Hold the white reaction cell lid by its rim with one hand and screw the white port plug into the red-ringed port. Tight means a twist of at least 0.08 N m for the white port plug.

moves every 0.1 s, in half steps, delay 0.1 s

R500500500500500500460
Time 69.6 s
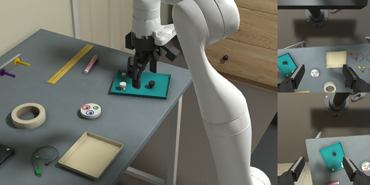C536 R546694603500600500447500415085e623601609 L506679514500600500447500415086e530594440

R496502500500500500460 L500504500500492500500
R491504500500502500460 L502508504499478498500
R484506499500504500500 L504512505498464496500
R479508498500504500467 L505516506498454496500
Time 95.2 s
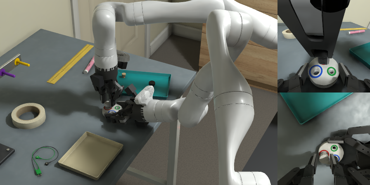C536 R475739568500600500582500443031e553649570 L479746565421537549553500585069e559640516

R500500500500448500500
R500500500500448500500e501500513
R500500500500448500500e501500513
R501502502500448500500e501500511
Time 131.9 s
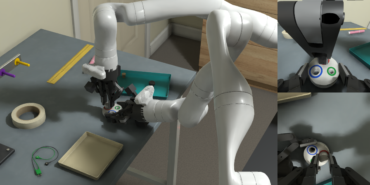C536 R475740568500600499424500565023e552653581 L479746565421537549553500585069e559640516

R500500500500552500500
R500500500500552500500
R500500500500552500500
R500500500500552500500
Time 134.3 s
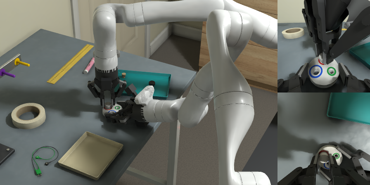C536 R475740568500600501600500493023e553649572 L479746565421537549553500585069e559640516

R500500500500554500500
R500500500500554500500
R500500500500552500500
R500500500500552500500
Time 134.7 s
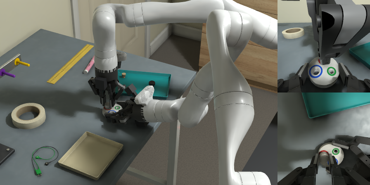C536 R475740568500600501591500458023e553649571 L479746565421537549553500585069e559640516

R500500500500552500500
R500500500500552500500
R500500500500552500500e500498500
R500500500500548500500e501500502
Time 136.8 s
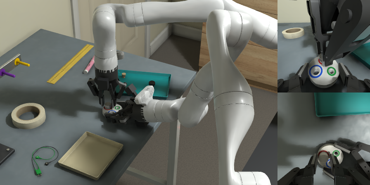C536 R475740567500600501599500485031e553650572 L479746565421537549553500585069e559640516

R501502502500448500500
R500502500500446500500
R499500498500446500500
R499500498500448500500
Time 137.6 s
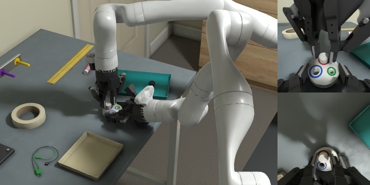C536 R475740568500600500575500566031e553650575 L479746565421537549553500585069e559640516

R499498498500448500500
R500500500500448500500e500506513
R499502503500448500500
R500502500500448500500
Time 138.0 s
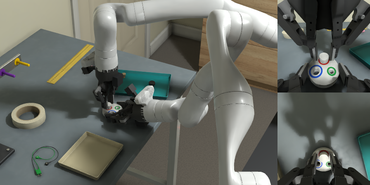C536 R475740568500600500543500590031e553650577 L479746565421537549553500585069e559640516

R499500498500448500500
R500500500500448500500
R501500502500448500500
R500500500500448500500
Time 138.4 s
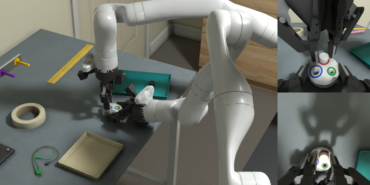C536 R475740567500600500509500600031e553651578 L479746565421537549553500585069e559640516

R500498500500448500500
R500500500500448500500
R500500500500448500500
R499500498500446500500
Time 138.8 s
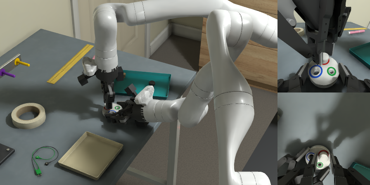C536 R475740568500600500464500593031e553651579 L479746565421537549553500585069e559640516

R500500500498446501500
R501500502500448500500
R499500503500448500500
R498500496499448498500
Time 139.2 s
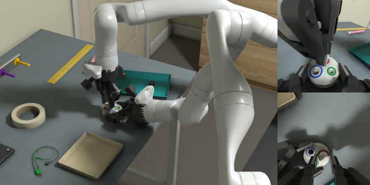C536 R475740568499600500433500574031e553652581 L479746565421537549553500585069e559640516

R501502502500448500500
R502502499500448500500
R500498500500448500500
R499500498500448500500
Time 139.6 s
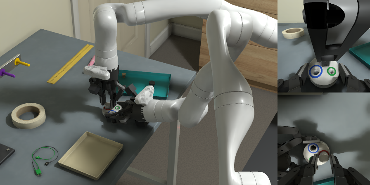C536 R475740567500600499407500537031e552653581 L479746565421537549553500585069e559640516

R500502500500448500500
R501502502499448498500
R501500502500448500500
R500500500500448500500
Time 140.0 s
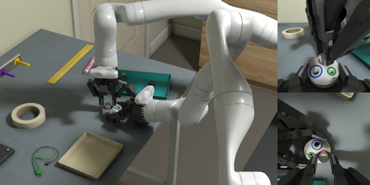C536 R475740568500600499400500503031e552654582 L479746565421537549553500585069e559640516

R497498499500448500500e496510506
R499500498500450500500
R500502500500470500500
hold
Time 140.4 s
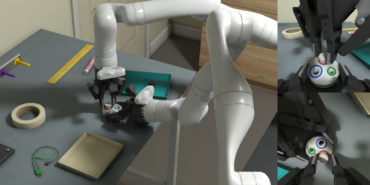C536 R475740567500600500406500465031e552655583 L479746565421537549553500585069e559640516

hold
hold
R502500499500500500488
R500500500500502500500
R500500500500504500500
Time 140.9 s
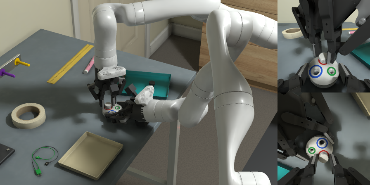C536 R475740567500600499407500464031e552655584 L479746565421537549553500585069e559640516

R500500500500510500500
R500502500500526500500
R500498500500544500500
R500498500500552500492
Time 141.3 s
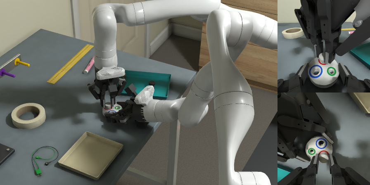C536 R475740568500600499403500474023e552655583 L479746565421537549553500585069e559640516

R500498500500554500500
R500500500500552500500
R500500500500552500500
R500500500500552500500
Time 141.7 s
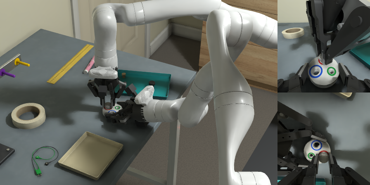C536 R475740568500600499401500515023e552654582 L479746565421537550553500585069e559640516

R500500500500552500500
R500500500500552500500
R500498500500554500500
R500498500500554500500
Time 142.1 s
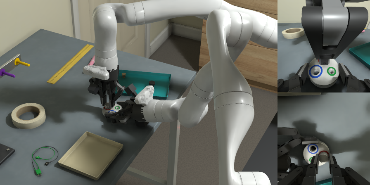C536 R475740568500600499418500557023e552653581 L479746565421537549553500585069e559640516

R500500500500552500500
R500500500500552500500
R500500500500552500500e500500500
R500500500500552500500
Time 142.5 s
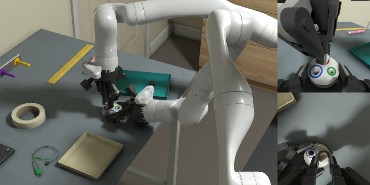C536 R475740568500600499443500582023e553652580 L479746565421537549553500585069e559640516

R500498500500552500500
R500498500500552500500
R500500500500554500500
R500500500500554500500
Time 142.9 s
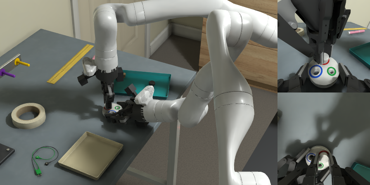C536 R475740568499600500480500598023e553651579 L479746565421537549553500585069e559640516

R500500500500552500500
R500500500500552500500
R500498500500552500500
R500498500500552500500
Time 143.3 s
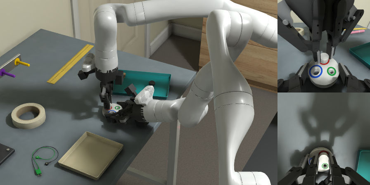C536 R475741568499600500521500598023e553650578 L479746565421537549553500585069e559640516

R500500500500552500500
R500500500500552500500
R500500500500552500500
R500500500500552500500
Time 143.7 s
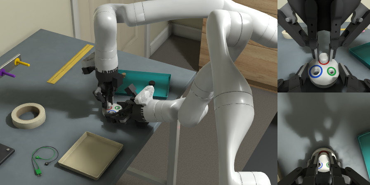C536 R475741568499600500558500581023e553650576 L479746565421537549553500585069e559640516

R500498500500554500500
R500500500500554500500
R500500500500552500500
R500500500500552500500
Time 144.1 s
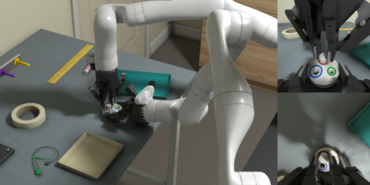C536 R475741568499600500586500551023e553649574 L479746565421537549553500585069e559640516

R500500500500552500500e500502500
R500500500500552500500
R500500500500552500500
R500500500500552500500
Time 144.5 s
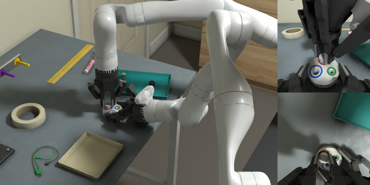C536 R475741568500600501600500508023e553650573 L479746565421537549553500585069e559640516

R500500500500552500500
R500498500500552500500
R500498500500552500500
R500498500500554500500
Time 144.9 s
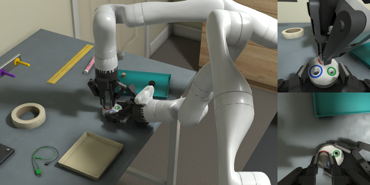C536 R475741568500600501596500473023e553650572 L479746565421537549553500585069e559640516

R500500500500554500500
R500500500500552500500
R500500500500552500500
R500500500500552500500
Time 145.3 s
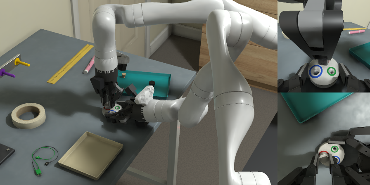C536 R475741568500600501574500433023e553650570 L479746565421537549553500585069e559640516

R500498500500548500500
R500498500500530500500
hold
hold
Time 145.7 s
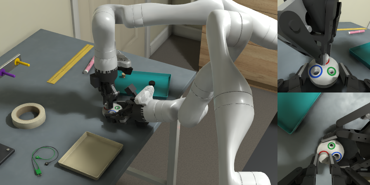C536 R475741568500600501552500415023e553650569 L479746565421536550553500585069e559640516

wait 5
R500498500500500500510
R500498500500498500508
R500498500500496500500
R500498500500490500500
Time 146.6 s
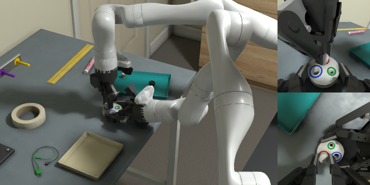C536 R475741568500600501553500415023e553650569 L479746565421536549553500585069e559640516

R500498500500472500500
R500500500500456500500
R501502502500450500500
R501502502500448500500
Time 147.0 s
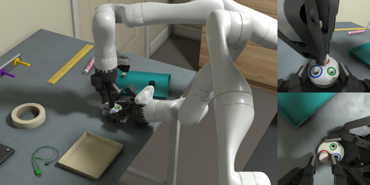C536 R475740568500600501575500434031e553649570 L479746565421537549553500585069e559640516

R500500500500446500500
R499500498500446500500
R500500500500448500500
R501502502500448500500
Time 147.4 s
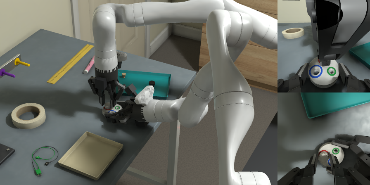C536 R475740567500600501595500470031e553649571 L479746565421537549553500585069e559640516

R501500502500448500500
R500498500500448500500e500502513
R499500498500448500500
R500502500500448500500
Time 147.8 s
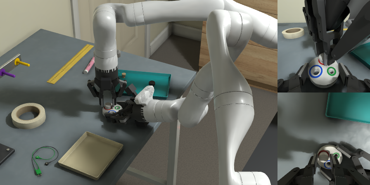C536 R475740568500600501600500505031e553649573 L479746565421537549553500585069e559640516

R500502500500448500500
R498500501500448500500
R500500500500448500500
R502502499500448500500
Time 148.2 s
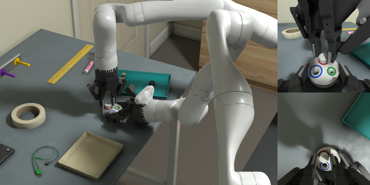C536 R475740567500600500590500544031e553650574 L479746565421537549553500585069e559640516

R500500500500448500500
R498498501500448500500
R500500500500448500500
R500502500500448500500
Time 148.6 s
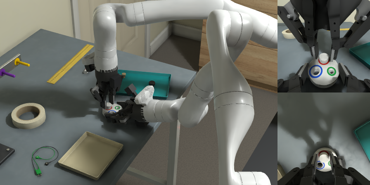C536 R475740568500600500561500579031e553650576 L479746565421537549553500585069e559640516

R499500498500446500500
R500500500498446501500
R501500502498448501500
R501498502500448500500
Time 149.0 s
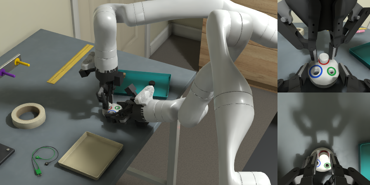C536 R475741568499600500524500597031e553651578 L479746565421537549553500585069e559640516

R499498498500448500500
R499502498500448500500
R501502502500448500500
R500498500500448500500
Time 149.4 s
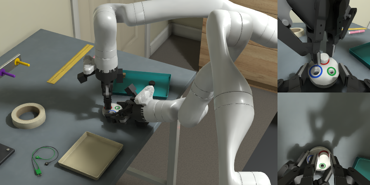C536 R475741568500600500488500599031e553651578 L479746565421537549553500585069e559640516

R500498500500448500500
R499502498500448500500
R500502500500448500500e499508512
R500500500500448500500
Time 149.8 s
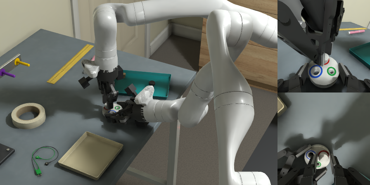C536 R475740568500600500450500587031e553652579 L479746565421537549553500585069e559640516

R499500503500448500500
R500502500500448500500
R500502500500448500500
R500500500500446500500
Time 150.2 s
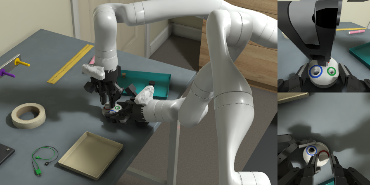C536 R475740567500600500417500556031e552653581 L479746565421537549553500585069e559640516

R500500500500448500500
R500500500499448498500
R501500497499448498500
R500500500500448500500
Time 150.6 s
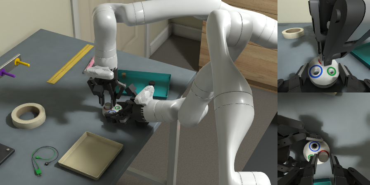C536 R475740568500600499403501523031e552654582 L479746565421537549553500585069e559640516

R500500500500448500500
R500500500500448500500
R500500500500446500500
R500500500500450500500
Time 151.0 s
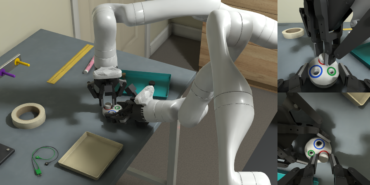C536 R475740567500600500402500482031e552655583 L479746565421537549553500585069e559640516

R500500500500472500500
R500500500500492500500
hold
R500500500500500500500
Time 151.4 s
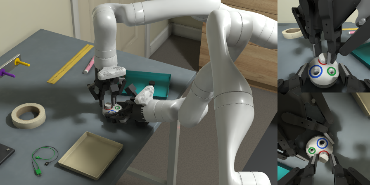C536 R475740568500600500407500464031e552655583 L479746565421537549553500585069e559640516

R500500500500500500488
hold
R500500500500502500500
R500500500500504500500
R500500500500510500500
R500500500500528500500
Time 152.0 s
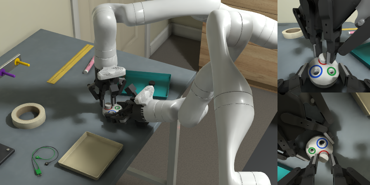C536 R475740568500600499406500467023e552655583 L479746565421537549553500585069e559640516

R500500500500544500492
R500500500500552500500
R500500500500554500500
R500500500500552500504
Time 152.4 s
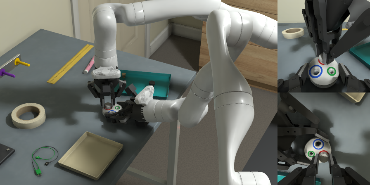C536 R475740568500600499400500505023e552654582 L479746565421537549553500585069e559640516

R500500500500552500500e501500502
R500500500500552500500
R500500500500552500500
R500500500500552500500
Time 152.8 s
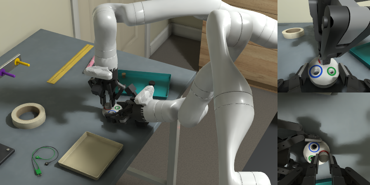C536 R475740568500600499408500539023e552654582 L479746565421537549553500585069e559640516

R500500500500552500500
R500500500500552500500
R500500500500554500500
R500500500500554500500
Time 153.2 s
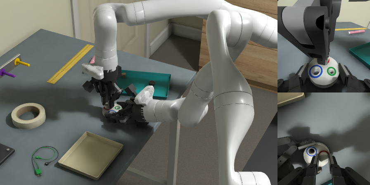C536 R475740568500600499435500576023e552652581 L479746565421537549553500585069e559640516

R500500500500552500500
R500500500500552500500
R500500500500552500500
R500500500500552500500
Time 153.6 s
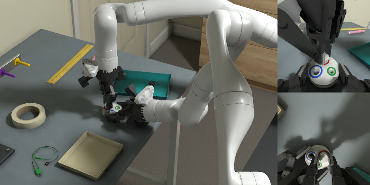C536 R475740568499600500471500596023e553651579 L479746565421537549553500585069e559640516

R500500500500552500500
R500500500500552500500
R500500500500552500500
R500500500500552500500
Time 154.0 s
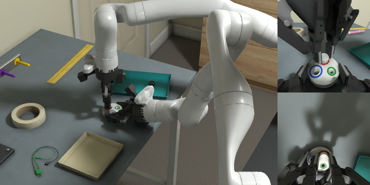C536 R475740568499600500506500600023e553651578 L479746565421537549553500585069e559640516

R500500500500552500500
R500500500500554500500e499502498
R500500500500554500500
R500500500500552500500
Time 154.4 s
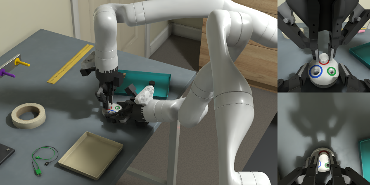C536 R475741567499600500550500587023e553650577 L479746565421537549553500585069e559640516

R500500500500552500500
R500500500500552500500
R500500500500552500500
R500500500500552500500
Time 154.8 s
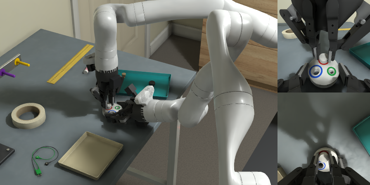C536 R475741568499600500577500564023e553650576 L479746565421537549553500585069e559640516

R500500500500552500500
R500500500500552500500
R500500500500552500500
R500500500500554500500
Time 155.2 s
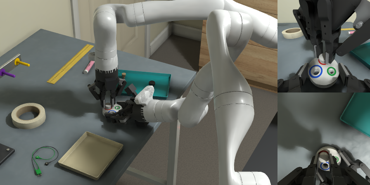C536 R475741568500600500597500523023e553649574 L479746565421537549553500585069e559640516

R500500500500554500500
R500500500500552500500
R500500500500552500500
R500500500500552500500
